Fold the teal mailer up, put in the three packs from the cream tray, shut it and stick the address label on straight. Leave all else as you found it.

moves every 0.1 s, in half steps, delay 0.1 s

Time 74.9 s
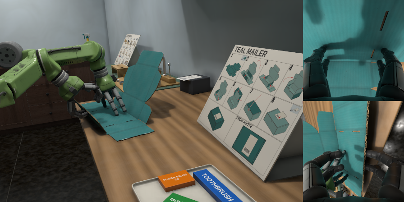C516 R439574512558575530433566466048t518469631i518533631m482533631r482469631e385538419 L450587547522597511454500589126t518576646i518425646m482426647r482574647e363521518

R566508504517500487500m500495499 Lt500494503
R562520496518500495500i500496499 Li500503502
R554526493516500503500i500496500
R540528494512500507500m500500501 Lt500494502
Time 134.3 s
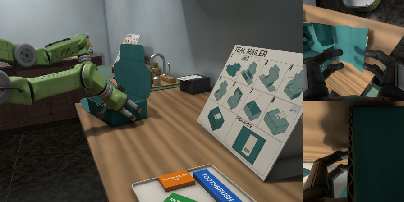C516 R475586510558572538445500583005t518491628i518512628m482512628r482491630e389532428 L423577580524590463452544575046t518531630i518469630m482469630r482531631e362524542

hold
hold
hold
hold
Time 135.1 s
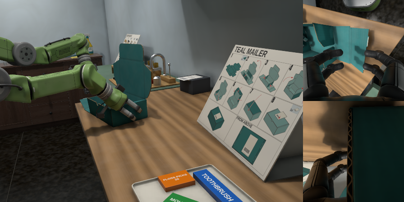C516 R475586511558572539445499583005t518491628i518512628m482512629r482491630e389530428 L423577580524590463452544575046t518531630i518469630m482469630r482531631e362523542

hold
L500500498
L498504498502500500500
L496522504506498504500
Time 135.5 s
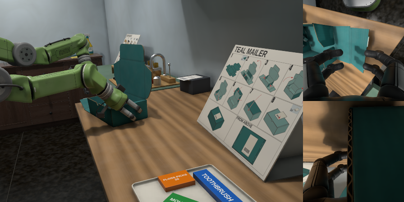C516 R475586511558572538445500583005t518491628i518512628m482512628r482491630e389531428 L423577580524590463452544576046t518531630i518469630m482469630r482531631e362523542

L495542510510498507500
L498550506508500506500
L504544498506500502500
L509526483
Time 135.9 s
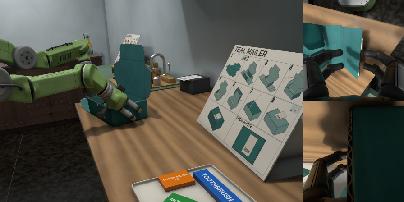C516 R475586511558572538445500583005t518491628i518512628m482512628r482491630e389531428 L422587581520593468450538578046t518531630i518469630m482469630r482531631e362527541

L516506469
L522490461
L526478460
L522466465
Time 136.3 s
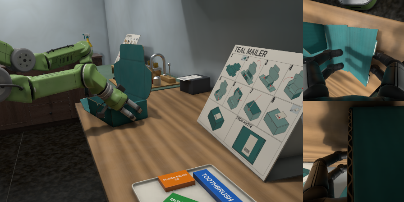C516 R475586511558572538445500584005t518491628i518512628m482512628r482491630e390531428 L426586575521593469449537578046t518531630i518469630m482469630r482531631e362528537

L520454471
L518452471500500502500
L520454469502500504500r500499500
L522456465504500504500
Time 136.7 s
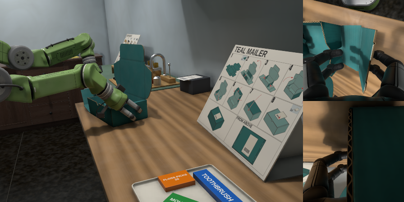C516 R475586511558572538445500584005t518491628i518512628m482512628r482491630e390531428 L430577568520593470449536578047t518532631i518469630m482469630r482532631e363526534

L524458463504502504500
L526462460504502504500
L528468458504500502500
L527476454
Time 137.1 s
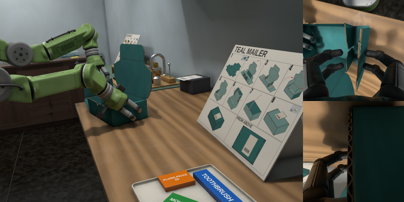C516 R475586511558572538445500584005t518491628i518512628m482512628r482491630e390531428 L437568559517595474448531580047t518532631i518469630m482469630r482531631e365521530

L529482452t501498500
L531488452498500500500
L531494452496500498500
L531500452494500496500
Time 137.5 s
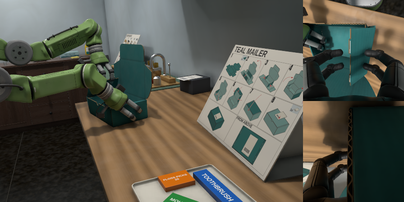C516 R475586511558572538445500584005t518491628i518512628m482512628r482491630e390531428 L442565550517595474448531580046t519531631i518469630m482469630r482531631e367520528

L529506452492500494500
L526520458487500491500
L518530471481500487500
L500504500475500483500
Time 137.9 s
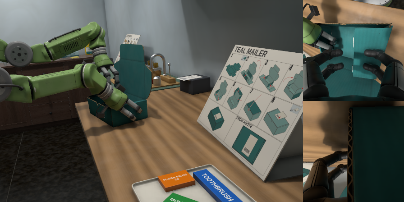C516 R475586511558572538445499584005t518491628i518512628m482512628r482491630e390531428 L449568540522592467450540577045t519530630i518469630m482469630r482531630e368521526

L480476529473500482500t499500500
L463472552473500482500
Re494506492 L454480569473500484500t499502500e482500537
L450488575477500485500r500501500
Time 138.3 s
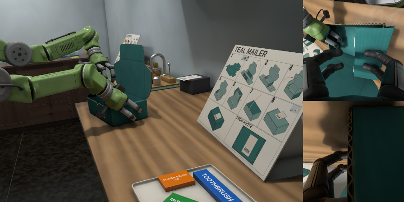C516 R475586511558572538445499584005t518491628i518512628m482512628r482491630e390531429 L444563547533580450456560567045t518530630i518469630m482469630r482530630e364522530

L450494575481500489500
L452500573490500493500
L452506573496500496500
L452516571
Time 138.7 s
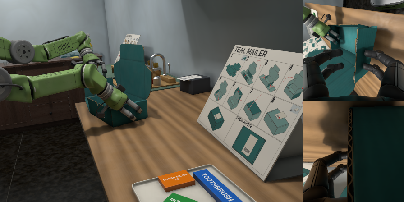C516 R475586511558572538445500584005t518491628i518512628m482512628r482491630e390530428 L434562564539571441461570560046t518531630i518469630m482469630r482531630e362520539

L458522565
L474514540
hold
hold
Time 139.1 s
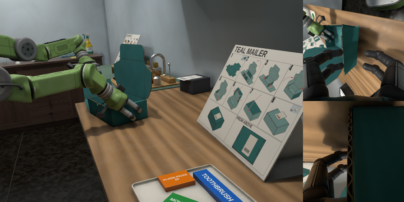C516 R475586511558572538445500584005t518491628i518512628m482512628r482491630e389530428 L426566575539571441461571559046t518531630i518469630m482469630r482531630e361519547

L500498496500500500500
L500500498
hold
L502502498t500496500i500502500m500502500r500498500
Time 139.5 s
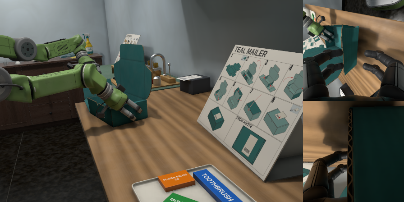C516 R475586511558572538445500584005t518491628i518512628m482512628r482491630e390530428 L426566575539570441461571559046t518531630i518469630m482469630r482531630e361519547

L504522494t500490500i500508500m500508500r500492500
L505544490t500487500i500512500m500512500r500488500
L511546479t500493500i500508500m500508500r500492500
L520536467t500499499i500505498m500505498r500495498
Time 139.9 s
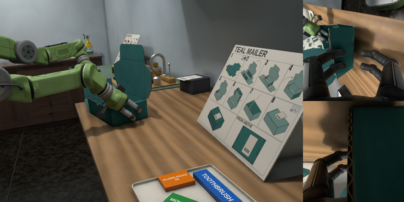C516 R475586511558572538445500584005t518491628i518512628m482512628r482491630e390530428 L428573572539570440462571559025t518520630i518478630m482478630r482522630e362523546

L528516456t500494497i500512494m500512494r500488494
L529496450t500488493i500520488m500520488r500480488
L529488452t500486493i500520489m500520489r500480489
L528490456t500489495i500513494m500514494r500486494
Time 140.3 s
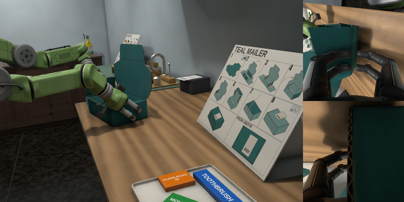C516 R475586511558572538445500584005t518491628i518512628m482512628r482491630e390530428 L433574564539571441461571559003t518512626i518492622m482492623r482508623e362525541

L526494460t500508505i500487509m500488509r500511508
L524498463502502502500t500509506m500484511r500511508
L520502467508500506500i500487508m500481510
L516508473515500509500m500485506r500506503
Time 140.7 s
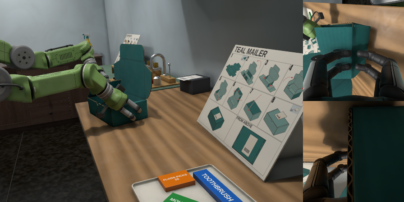C516 R475586511558572538445500584005t518491628i518512628m482512628r482491630e390530428 L439573555537573443460568562017t518517630i518484629m482484629r482516630e363526535

L511516479523500515500m500488505
L505522486533500520500i500498502
L503524490541500520500i500497504m500503499
L502526492543498518500i500497504m500508497
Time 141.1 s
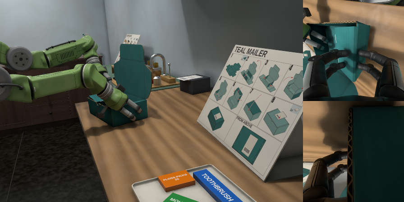C516 R475586511558572538445500584005t518491628i518512628m482512628r482491630e390530429 L441577553527588462453547575021t518519630i518481629m482473634r482519631e363527530

L502526494545496511500t500495499i500505499m500498500r500494498
L500524496546496503500i500507497
L502522496544494493500i500508496m500494501r500495498
L504522498539492486500i500507497m500498500r500496498
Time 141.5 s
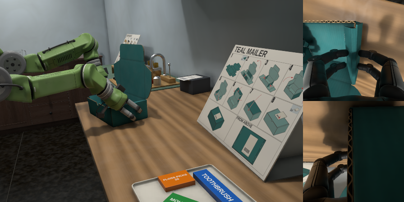C516 R475586511558572538445500584005t518491628i518512628m482512628r482491630e390530429 L441581554525597494449518584017t518517630i518483629m482473634r482516629e358531521

L506520500537492478500t500496499m500501499r500496499
L508516502534492472500m500503499r500495499
L510512501532494466500t500494498i500505499m500505496r500493499
L510508503530496464500t500493497i500506498m500505495r500493498
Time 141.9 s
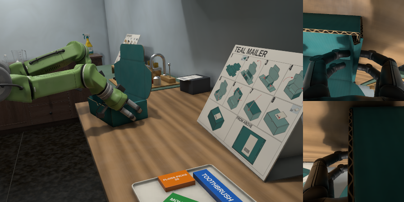C516 R475586511558572538445500584005t518491628i518512628m482512628r482491630e390530429 L442583555540590518446507584013t518516630i518486627m482474633r482514629e349536516

L512506503530496462500t500492498i500506498m500505496r500492498
L512504503528498464500i500505499m500502498
L508502500519500477500t500496500i500502501m500498500r500497499
Lt500498500i500500501m500495501r500499500
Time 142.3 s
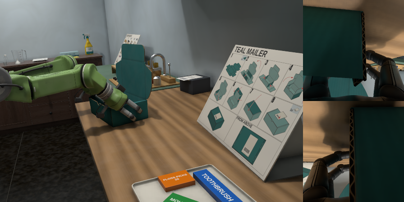C516 R475586510558572537447500584005t518491628i518512628m482512628r482491630e390530429 L444583557560572536446503584008t518513629i518489627m482479628r482512630e334541510

Lt500499500i500499501m500494501r500501499
L506504500i500498502m500494502r500501500
Lt500499501i500498502
Li500498501m500497501
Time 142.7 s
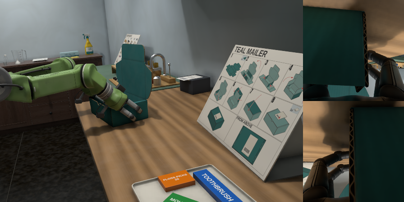C516 R475586510558572537447500585005t518491628i518512628m482512628r482491630e390530429 L444583557561571536446503584011t518514629i518487628m482473630r482514630e334541509

Lt500499501i500499501m500498500r500501500
Li500499501m500498500
hold
Li500502499m500501500r500499500
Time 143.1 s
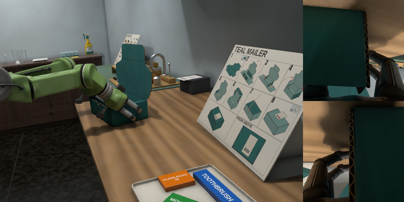C516 R475586510558572537447500585005t518491628i518512628m482512628r482491630e390530429 L445583556561571536446503584015t518516631i518485630m482470630r482515630e334541510

Lt500496499i500504498m500503499r500497499
Lt500495498i500506497m500505499r500495498
L504504504t500494497i500508496m500507498r500493497
L508506506502502502500
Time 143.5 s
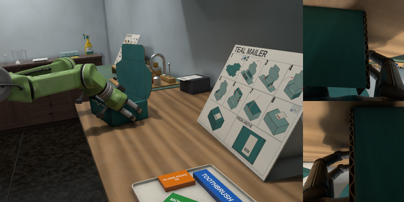C516 R475586510558572537447500585005t518491628i518512628m482512628r482491630e390530429 L445583557561571536446503584011t518514630i518487629m482474629r482513630e334541510

L510506505504504504500
L512506507504504502500r500496499
L510508507502504502500
L508508504
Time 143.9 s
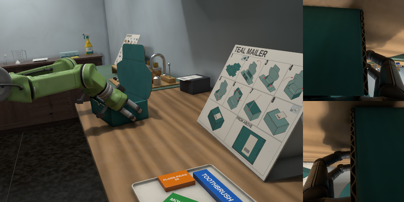C516 R475586510559572537447500585005t518491628i518512628m482511629r482491630e390530429 L446584558561571536448500586008t518512628i518488628m482477628r482512629e335541510

L506508502
L504510502
L504518502
R494518498504496494500 L504528502
L504532502
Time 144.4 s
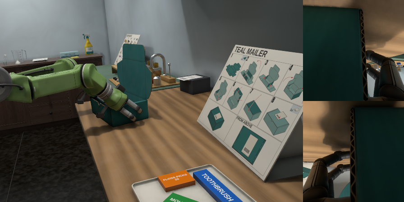C516 R475586510559572537447500585005t518491628i518512628m482511629r482491631e390530429 L446585558561571536449500586008t518512628i518488627m482477628r482512629e336541510

L502534502i500503500r500495498
L502536502
R496518500 L502538502502500498500
L502540502
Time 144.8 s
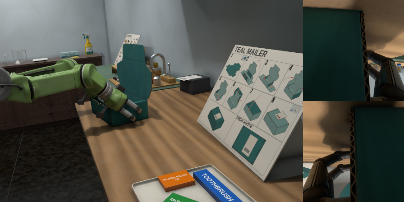C516 R475586510559572537448500585005t518491628i518512629m482511629r482491631e390530429 L446586558560572536448500586006t518512628i518490627m482477628r482511628e337541511

L502542502
L502544502
hold
L502536502
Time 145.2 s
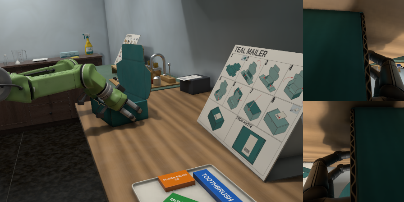C516 R475586510559572537448500585005t518491628i518512629m482511629r482490631e390531429 L446586558559572536448500585006t518512629i518491627m482477628r482512628e337541511

L502528502
L502520502
L502514502
L502512502
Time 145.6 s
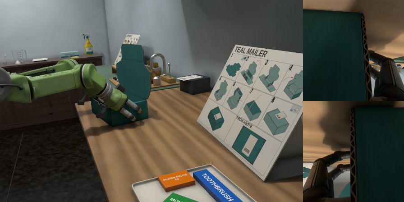C516 R475586510559572537448500585005t518491628i518512628m482511629r482490631e390531429 L446586558559572536448500585006t518512629i518490627m482477628r482512629e337541511

hold
hold
Rt500509494i500486491m500486491r500520487
Rt500501504i500492502m500492502r500511499
Rt500479517i500518518m500518518r500484516
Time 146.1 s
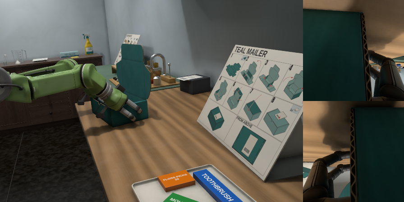C516 R475586510559572537448500585005t518491628i518512629m482511629r482490631e390531429 L446586558559572536448500585006t518512629i518490627m482477628r482512629e337541510

Rt500449521i500549521m500549521r500457520
Rt500444513i500555514m500554514r500441512
Rt500459502m500542502 Lt501494498i500504499m500502499r500493497
Rt500481497i500540499m500523496
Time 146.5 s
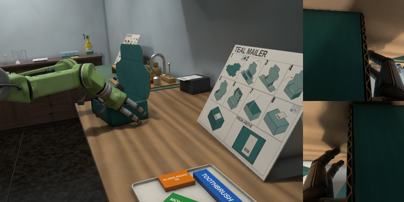C516 R475584510560570539446499584080t518441650i518537650m482557650r482445651e389531427 L446586558559572536448500586006t518512629i518490627m482478628r482512629e337541511

Rt500490498i500538495m500513497r500488497
Ri500540491m500507498
R496532500t500496499i500540489r500496499
Ri500537485
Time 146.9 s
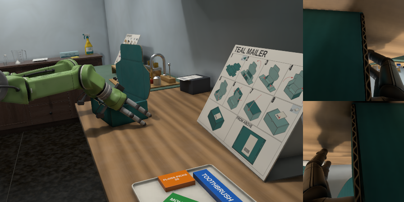C516 R475585510560569541446497584122t518426647i518565649m482573647r482427647e389531427 L446586558559572537448499585005t519512630i518491628m482479627r482511629e337541510

R498516498492502500500t500507500i500505497m500497500r500503500 L502512502t500496499i500503499r500495498
R498492494490508509500t501514500i500481504m500491500r500509500 L504510502t500499500i500501500r500499500
R496466492487512517500t501514500i500475507m500488500r500512500 L506506502t500501500i500499500m500499500r500501500
R496454494481510525500t501510500i500480504m500489500r500511500 L506504504502504498500t500502500m500498500r500502500
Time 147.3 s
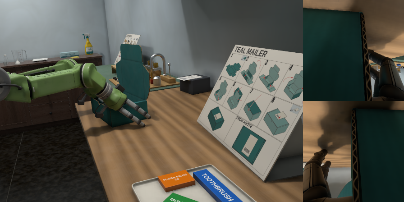C516 R474585509556574536447499585126t518431647i518580643m482570647r482431647e390530429 L447586558560572536448500586006t519511630i518490628m482479627r482511629e337541511

R490456493478504533500t500506500i500484501m500489499r500511499 L504500504t500503500i500499500m500497500r500503500
R486458493478502537500t500504500i500486500m500489499r500511499 L500496502500502500500t500503500i500498500m500497500r500503500
R486458493478500539500t500503500i500488500m500489500r500511500 L498488500494500506500t500508501i500491501m500493501r500509501
R485458491478500539500t500504500i500487500m500487500r500513500 L492470496487500521500t500508501i500489501m500494502r500509501
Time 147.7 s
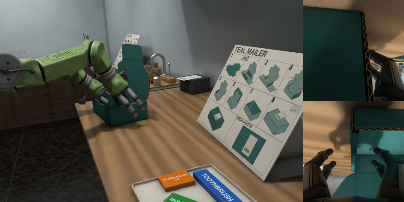C516 R471575507536591520451500587094t518443647i518553646m482553646r482447646e399520438 L448585558559573534450500587011t519515630i518487629m482476628r482514629e338541511

R483456489478500537500t500506500i500487500m500487500r500513500 L485452491480500535500m500496502
R479452479484500527500t500509500i500487500m500488500r500512500e527466524 L481448489474500544500i500495501m500500502r500504500e539480514
R474448469491500517500t500510500i500488500m500488500r500511500e506486502 L481450489473500546500m500502501r500502500e541484516
R470448464493500512500t500510500i500495500m500495500r500505500 L483452489473500550500m500504501
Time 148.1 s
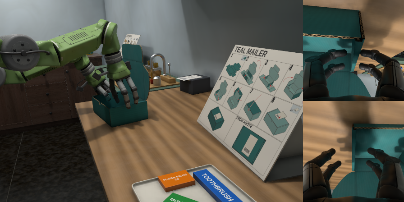C516 R468567505516598509450500587075t518449647i518541646m482541646r482460646e404514444 L445577557543587524450500587028t519522631i518478630m482471630r482522630e347537514

R474452467493500510500t500509500i500495500m500495500r500505500e500496496 L481448491475502548500m500504501
R485472481t500509500 L472446494482502533500m500504500
Rt500502500i500495500m500495500r500505500 L462448494489500519500
Rt500511498i500481496m500481496r500519496 L456448495493500512500t500501500
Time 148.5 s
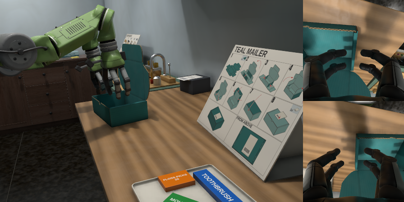C516 R463558499509599505450500587055t518463647i518533646m482534646r482467647e404513442 L438566554514599508450500587029t519522631i518477630m482476631r482523630e361526521

Rt500504500i500500501m500499500r500501500 L460452494495500510500
Rt500509499i500492499m500492499r500508499 L476472495496500508500
Rt500499501i500510502m500509502r500490502
Rr500493501
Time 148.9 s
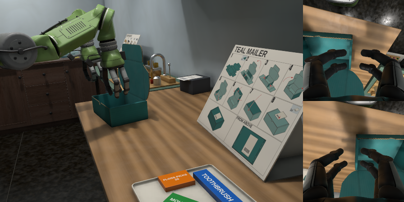C516 R462558499509599504450501587039t518470646i518525646m482525646r482475646e404513442 L432558553508600505450500587030t519523631i518477630m482477630r482523630e360521521

hold
Ri500503500
hold
R496498496m500501500 L496498496
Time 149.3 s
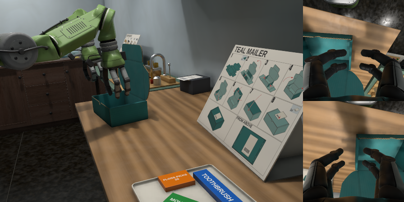C516 R463558499509600504450501587049t518468647i518532647m482531647r482468647e404513442 L432558553507600504450500587030t519523631i518477630m482477630r482523630e361521521

R496498496 L496498496
hold
L498498498
hold
hold
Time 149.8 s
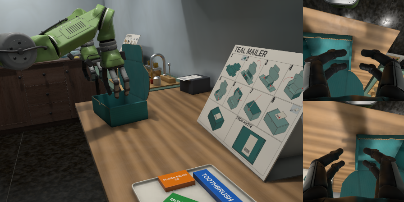C516 R462558498509600504450501587049t518468647i518532647m482532647r482468647e403513442 L431558553507600504450500587030t519523631i518477630m482477630r482523630e360521521

R532502466500528500500e514512497 L492492529502510492500t500506499i500494500m500494500r500506500e502498500
R568508432502556500500 L487484559505522486500t500508500i500492500m500492500r500508500
R577510413502564502500 L486482571507526484500
R573508406500562502500 L488482571507526484500
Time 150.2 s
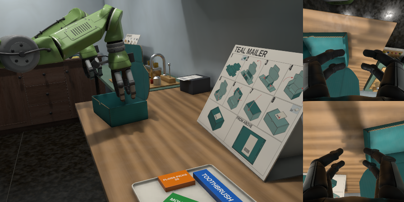C516 R472560489509600503475499597049t518468647i518532647m482532647r482468647e406514441 L430555561515599505460501592042t519529631i518472630m482472630r482528630e359521522

R564506396500554500500 L486484571505524484500
R558504390500546500500 L486482571505524484500
R552504387502542502500 L484482569507526484500
R550504387502540502500 L486484565507524484500
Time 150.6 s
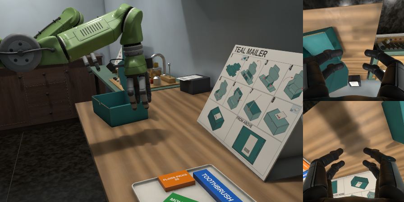C516 R486561466508600500515498599049t518468647i518532647m482532647r482468647e411513436 L428552577528596504479502598046t519531631i518469630m482469630r482531630e358524527

R550504387500542500500 L492488541505514490500
R552504387500542500500
R551504385500540502500
R551502385500540502500 L498500496
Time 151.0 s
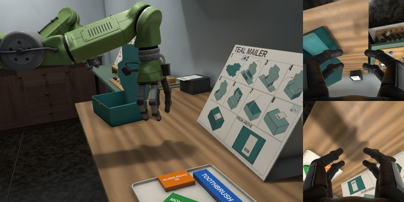C516 R499562438505600500548497588049t518468647i518532647m482532647r482468647e420511428 L427550584534594504488500599046t519531631i518469630m482469630r482531630e358524531

R552502387500542500500
R552502387500542500500
R552502387500540502500
R552502387500540502500
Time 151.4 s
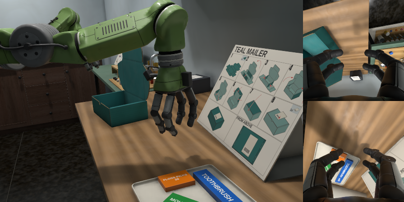C516 R510564413503600500573498568049t518468647i518532647m482532647r482468647e432507420 L427550584534594504488500599046t519531631i518469630m482469630r482531630e358525531

R552502387500542500500e563484450 Le506508508
R550504389500542500500
R548512393500540500500
R544522403500534498500
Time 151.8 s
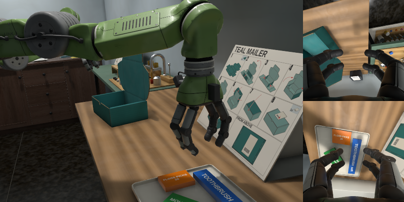C516 R522566388500600501591500542049t518468647i518532647m482532647r482468647e447501408 L427550584534594505488500599046t519531631i518469630m482469630r482531630e358525531

R527544440498522498500
R511560475498510498500
R502542496
hold
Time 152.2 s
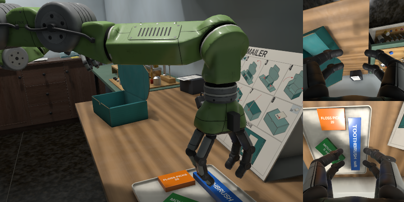C516 R526576380500600501595500532049t518467647i518532647m482532647r482468647e453500403 L427550584534594505488500599046t519531631i518469630m482469630r482531630e358525531

hold
hold
hold
hold
